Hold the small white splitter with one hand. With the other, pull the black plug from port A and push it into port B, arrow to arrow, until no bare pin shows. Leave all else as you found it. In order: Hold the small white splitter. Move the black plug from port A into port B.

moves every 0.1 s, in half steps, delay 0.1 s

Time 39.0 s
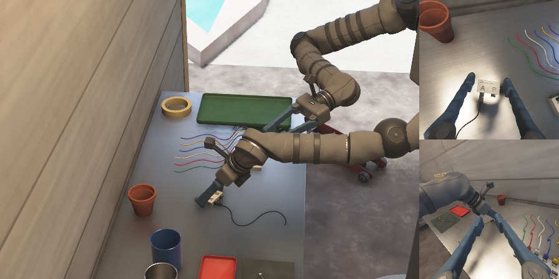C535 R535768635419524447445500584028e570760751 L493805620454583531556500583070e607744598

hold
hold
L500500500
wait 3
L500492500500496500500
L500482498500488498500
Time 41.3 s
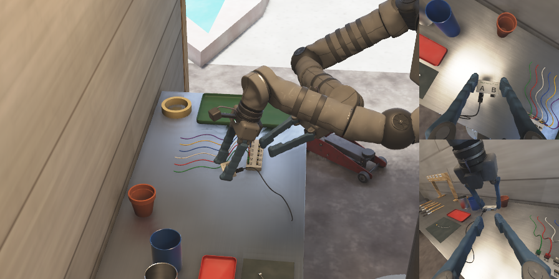C535 R531768620414524455454500589028e570765733 L504775608465593492475498597054e606732591

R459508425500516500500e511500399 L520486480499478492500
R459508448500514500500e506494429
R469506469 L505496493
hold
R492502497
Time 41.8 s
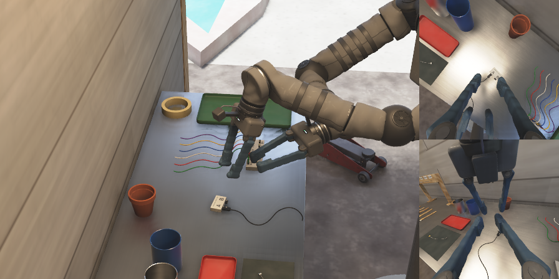C535 R524769608410524464463500593028e571766713 L507773605470595488463500593040e605730591

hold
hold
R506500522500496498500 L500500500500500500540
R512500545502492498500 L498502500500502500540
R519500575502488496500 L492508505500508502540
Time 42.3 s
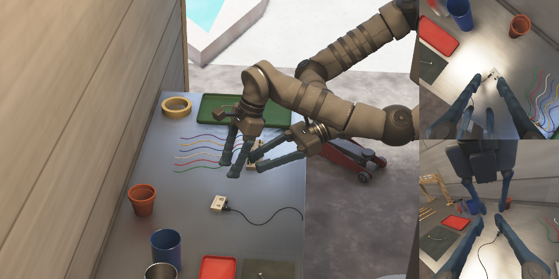C535 R524770609410525463462500592028e571765714 L507773605470595488463500593040e605730591

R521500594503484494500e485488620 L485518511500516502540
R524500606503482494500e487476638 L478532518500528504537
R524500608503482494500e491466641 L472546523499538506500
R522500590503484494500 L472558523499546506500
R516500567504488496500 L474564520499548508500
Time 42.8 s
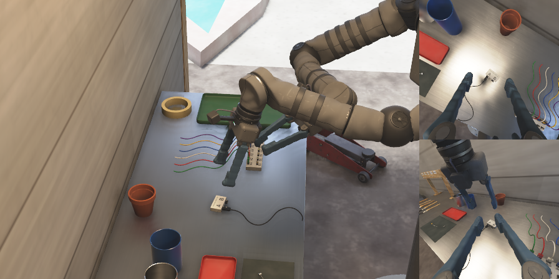C535 R528770628416529454452500588028e569763737 L503778608466594493480500598088e605731592

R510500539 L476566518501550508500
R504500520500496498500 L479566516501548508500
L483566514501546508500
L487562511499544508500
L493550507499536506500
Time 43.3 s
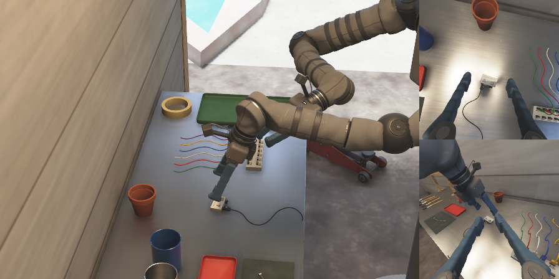C535 R530770635419531450448500585028e569760750 L499792611462592506514499599088e606737594

L496536502500526504500
L498520502
L500512500500506502500
hold
hold
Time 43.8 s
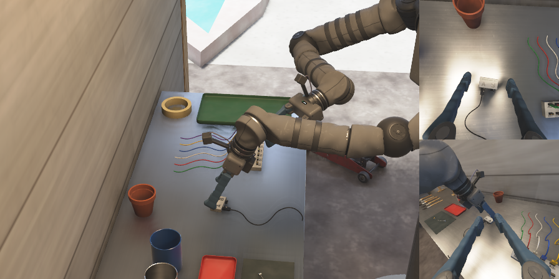C535 R530770635419531450448500585028e569759750 L498798612461591512528500596088e607740594

hold
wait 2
L498510502
L494522505
L494534505
L496536502500500500482
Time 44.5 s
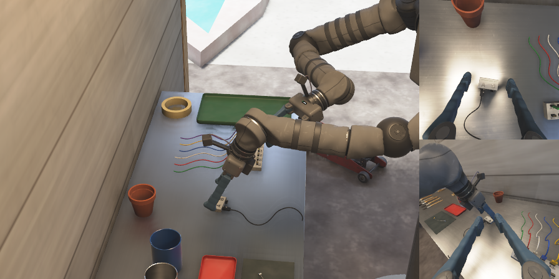C535 R530770635419531450448500585028e569759750 L498800612461591512529500596088e607741595

L498534500
L498526500
L498518502
L500510500
hold
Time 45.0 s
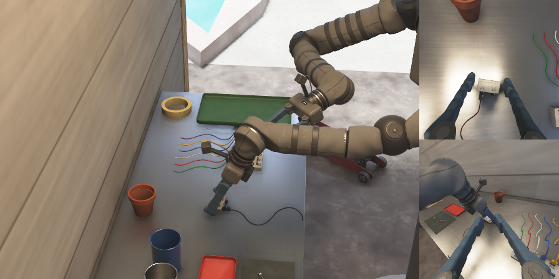C535 R530770635419531450448500585028e569759750 L497806613461591512529500596070e606742598

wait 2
L500502498500500500490
L500502500500500500490
L500502500500500500490
hold
L500502500500500500479
